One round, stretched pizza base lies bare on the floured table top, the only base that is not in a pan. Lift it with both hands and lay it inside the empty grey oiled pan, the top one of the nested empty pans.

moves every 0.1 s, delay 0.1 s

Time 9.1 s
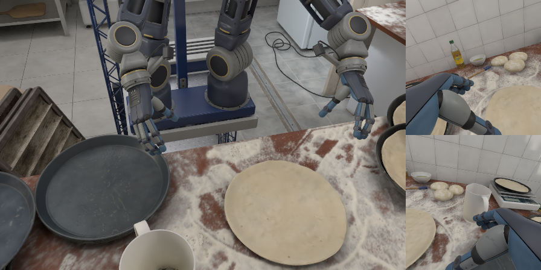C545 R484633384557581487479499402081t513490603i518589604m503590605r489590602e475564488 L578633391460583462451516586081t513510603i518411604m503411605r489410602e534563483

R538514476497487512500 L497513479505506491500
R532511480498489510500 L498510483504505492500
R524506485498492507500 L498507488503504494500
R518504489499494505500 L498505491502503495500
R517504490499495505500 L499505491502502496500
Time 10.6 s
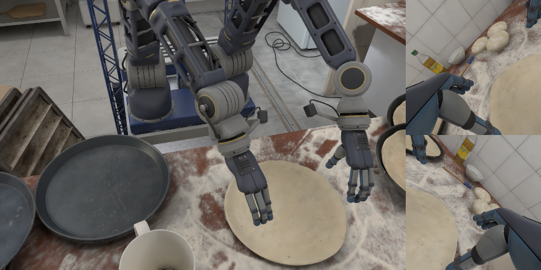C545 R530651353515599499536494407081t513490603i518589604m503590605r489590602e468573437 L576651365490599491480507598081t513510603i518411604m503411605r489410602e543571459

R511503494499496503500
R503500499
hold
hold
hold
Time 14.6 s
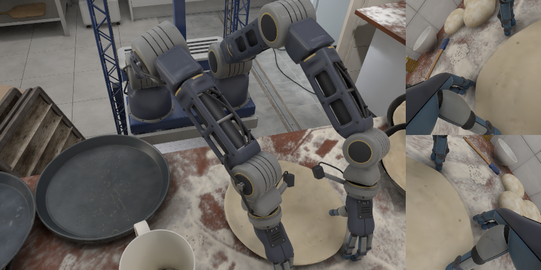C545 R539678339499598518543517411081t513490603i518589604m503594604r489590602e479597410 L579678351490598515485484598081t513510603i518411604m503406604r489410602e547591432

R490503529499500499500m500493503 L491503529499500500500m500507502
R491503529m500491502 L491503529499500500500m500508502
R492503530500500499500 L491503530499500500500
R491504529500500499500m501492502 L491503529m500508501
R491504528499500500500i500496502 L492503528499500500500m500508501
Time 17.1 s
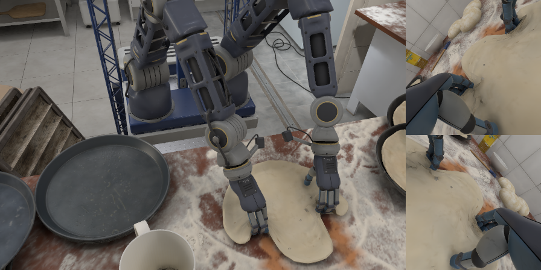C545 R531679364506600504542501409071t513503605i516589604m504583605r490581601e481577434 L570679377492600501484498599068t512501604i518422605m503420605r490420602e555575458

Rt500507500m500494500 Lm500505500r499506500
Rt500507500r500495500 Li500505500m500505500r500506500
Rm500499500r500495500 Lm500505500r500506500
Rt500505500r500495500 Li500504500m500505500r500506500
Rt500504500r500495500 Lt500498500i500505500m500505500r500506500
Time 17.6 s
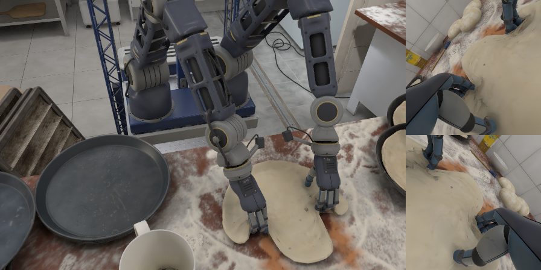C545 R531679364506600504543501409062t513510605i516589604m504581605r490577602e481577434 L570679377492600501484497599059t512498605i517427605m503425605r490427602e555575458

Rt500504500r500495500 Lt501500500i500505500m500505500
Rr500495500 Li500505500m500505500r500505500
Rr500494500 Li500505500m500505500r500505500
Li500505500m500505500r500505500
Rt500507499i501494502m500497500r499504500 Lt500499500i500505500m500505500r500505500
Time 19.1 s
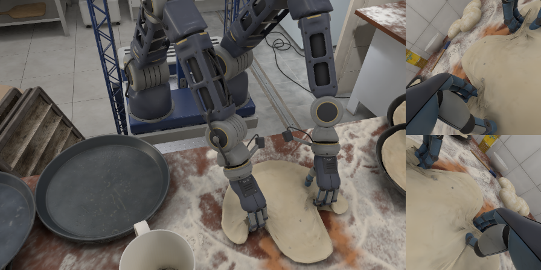C545 R531679364506600505543501410014t514541599i517568606m504566604r489571602e481577434 L570679377492600501484497599043t512499604i517442606m504445605r490444602e555575458

R499503503501500501500t502511495i500487498m499490499r500493500 Li500508499m500505500r500505500
Rt502512495i500487498m499490499r501493500 Li500508499m500506499r500506500
Rm500490498 Lm500506500r500506500
Rt502512495i500487498m500490498r501495500 Li500506500m500505500r500506499
Rt502512494i500487497m500490497r500495500 Li500506500m500505500r500506499
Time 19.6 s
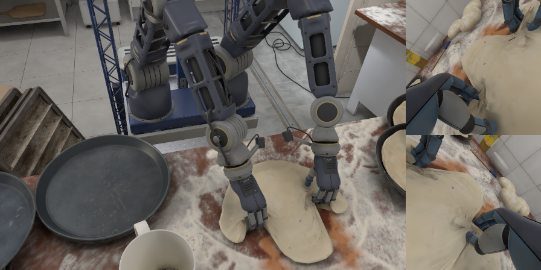C545 R531679364506600505543502410008t514543599i517565605m503562605r490565602e481577434 L570679377492600502484497599035t512499604i517450606m503452606r490451603e555575458

Rr500495500 Li500506499m500506499r500506499
Rt502512493i500487497m500490497r500495500 Li500508499m500506500r500506500
Li500507499m500506500r500505500
Li500507498m500505499r500506500
Rr500496499 Lt500491500i500505498m500502498
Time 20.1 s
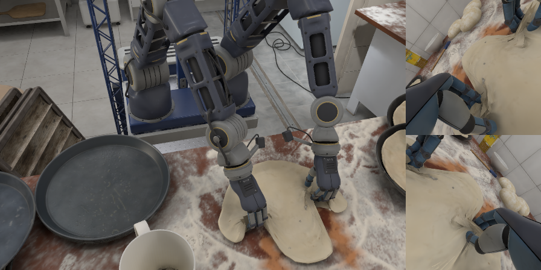C545 R531679364506600505543502410005t514544599i517563605m503561605r489563603e481577434 L570679377492600502484497599028t512498604i518457606m503459606r489458603e555575458

Lt501479499i499509496m500505497
Lt502468495i498514493m501507496
Lt503464492i497517491m501509496
Rm501491498 Lt502468491
Rr500496500 Li498512493r500501499
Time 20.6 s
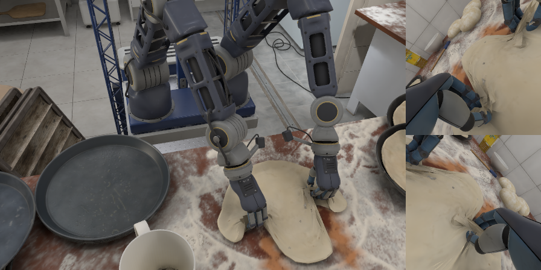C545 R531679364506600505543502410005t514545598i517563605m503560604r489563602e481577434 L570679377492600502484497599005t513484604i517466602m504465603r489461603e555575458

Lt502471491
Rt501512494
hold
Rm500491498 Lt503471491
Lt503471490
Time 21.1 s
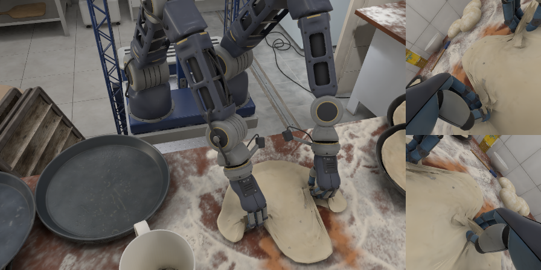C545 R531679364506600505543502410004t515545599i517563605m504560605r489562603e481577434 L570679377492600502484497599003t513482604i517466602m504466603r489461602e555575458

Rm500490497
Rt501512493i500488497
hold
hold
hold
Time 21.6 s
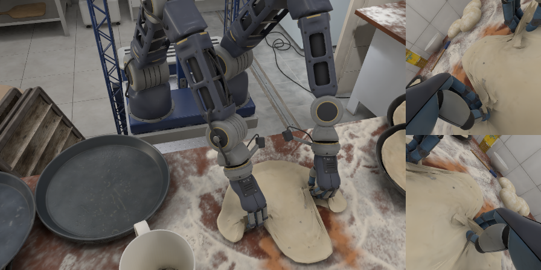C545 R531679364506600505543502410003t514545599i517562605m503560605r489562603e481577434 L570679377492600502484497599003t513481604i517466602m504466603r489462602e554575458

hold
hold
hold
hold
Ri500488498
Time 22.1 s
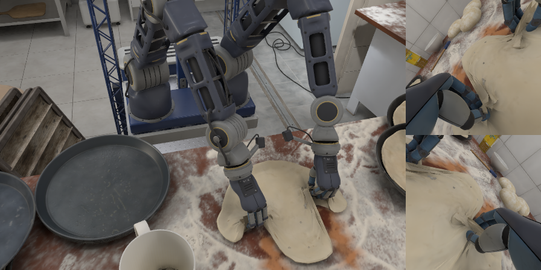C545 R531679364506600505543502410003t514545599i517562605m503560605r489562603e481577434 L570679377492600502484497599002t513481604i517466602m504466603r489462602e554575458

hold
hold
hold
Rr501496499
hold
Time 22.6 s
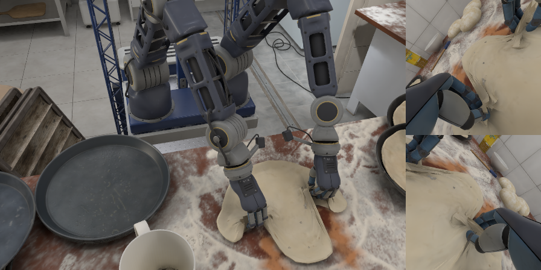C545 R531679364506600505543502410003t514545599i517562605m503560605r489562603e481577434 L570679377492600502484497599002t513481604i517466602m504466603r489462602e554575458

hold
hold
hold
hold
hold
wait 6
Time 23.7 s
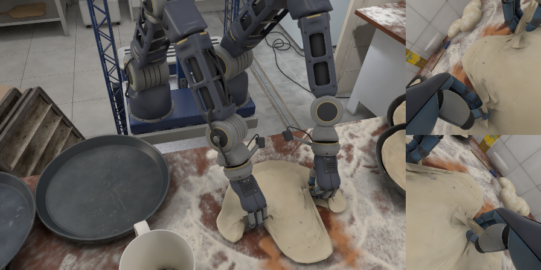C545 R531679364506600505543502410003t515546599i517562605m503560605r490561603e481577434 L570679377492600502484497599002t513481604i517466602m504466603r489462602e554575458

hold
hold
hold
hold
hold
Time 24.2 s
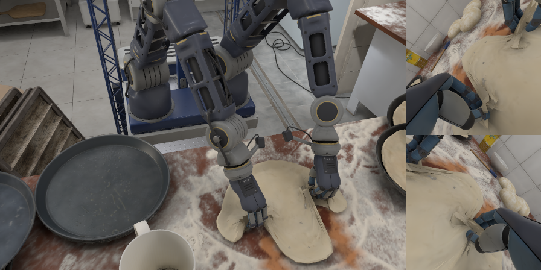C545 R531679364506600505543502410003t515546599i518562605m503560605r490561603e481577434 L570679377492600502484497599002t513481604i517466602m504466603r489462602e554575458

hold
hold
hold
R499489503 L499488501499500500500
R499471502500500500500 L499471501
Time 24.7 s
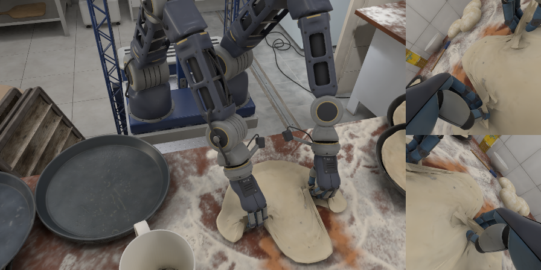C545 R531679364506600505543502410003t515546598i518562605m503560605r490561603e481577434 L570679377492600502484497599002t513481604i517466602m504466603r489462602e554575458

R500447500 L500447500498500499500
R500430500499500500500t501513493m500491497r500498500 L500430500t502473490
R497422500498500499500i499488497 L498423501498500500500
R494422500 L495424501498500500500
R487425502499501499500t501514492i500488497m501491497r500498500 L488425501
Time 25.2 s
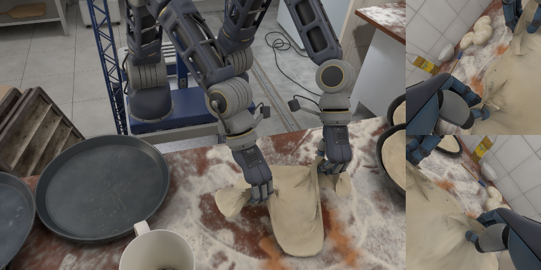C545 R531652364506600503543500410002t515545600i517561605m503558605r490558602e469570443 L570651377493600499484500599002t513480604i517466602m504465603r489462602e539567468

R479428504499502500500 L479428502499501499500
R465435507499503500500i500488497 L465436503498503499500
R452444509499504500500t501515491 L452445504499504500500
R441455511500505500500m500491497 L442455505500505500500
R434464513500506500500 L436465505500506500500
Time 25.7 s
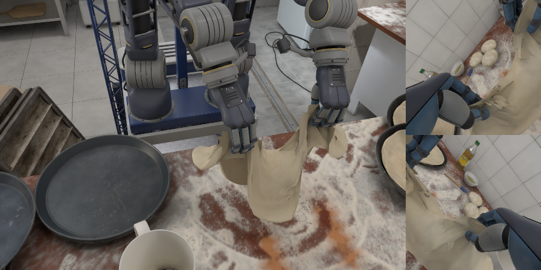C545 R516616367507600501539499408002t515545600i517561605m503557605r490556602e461564460 L555616378493600497488503599002t513480604i517466602m504465603r489462602e528563481

R430473514500506500500i500488497 L432473505500506500500
R429478515500506500500 L429478505500506500500
R427483515501506500500 L428484506500507500500
R426486515501506500500i500488497 L428487507501507500500
R426489515501506501500 L427490506501506500500
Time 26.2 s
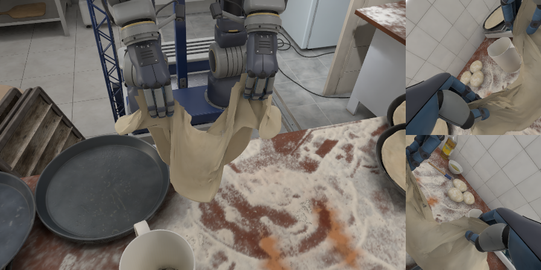C545 R479602374507600501528499404001t515545600i517560605m503557605r490556602e460562478 L519603380494600497499503600002t513479604i517466602m504465604r489462602e522562488

R427491515501506501500 L427492506500506501500
R429493514500506500500 L430494506500506501500
R433495514500506500500 L435496506501506500500
R438498513501506501500 L439498505501506500500
R441501513501505501500 L442501505500506500500
